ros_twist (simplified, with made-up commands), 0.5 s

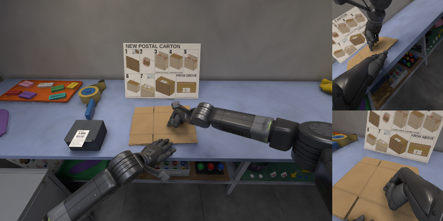R 627 -33 821, 1 53 -85, 100 -2 0, 0, tips 21 44 80, 18 46 124, 6 43 74, -10 40 66, -22 39 60. L 440 6 785, 7 -20 -98, -91 39 -14, 29, tips 55 -104 74, 26 -141 100, 4 -154 101, -19 -145 97, -40 -121 88. Base. Head -2 37. Camera 111 -1 1361, 75 -3 -66, -3 -100 0

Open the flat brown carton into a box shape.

right_twist: {linear: {x: -0.017, y: -0.081, z: 0.000}, angular: {x: 0.00, y: 0.00, z: 0.00}}
right_gripper: {position: 0.000}
right_thumb: {thumb_x: 0.000, thumb_y: 0.000, thumb_z: 0.000}
right_index: {index_x: 0.001, index_y: 0.002, index_z: -0.001}
right_middle: {middle_x: 0.000, middle_y: 0.000, middle_z: 0.000}
right_ring: {ring_x: 0.000, ring_y: 0.000, ring_z: 0.000}
right_little: {little_x: 0.000, little_y: 0.000, little_z: 0.000}
left_twist: {linear: {x: -0.025, y: -0.081, z: 0.011}, angular: {x: 0.01, y: -0.01, z: 0.00}}
left_gripper: {position: 0.029}
left_thumb: {thumb_x: 0.000, thumb_y: 0.000, thumb_z: 0.000}
left_index: {index_x: 0.000, index_y: 0.000, index_z: 0.000}
left_middle: {middle_x: 0.000, middle_y: 0.000, middle_z: 0.000}
left_ring: {ring_x: 0.002, ring_y: 0.001, ring_z: 0.000}
left_little: {little_x: 0.000, little_y: 0.000, little_z: 0.000}
cmd_vel: {linear: {x: 0.000, y: 0.000}, angular: {z: 0.000}}
head: {pan: 0.00, tilt: 0.00}
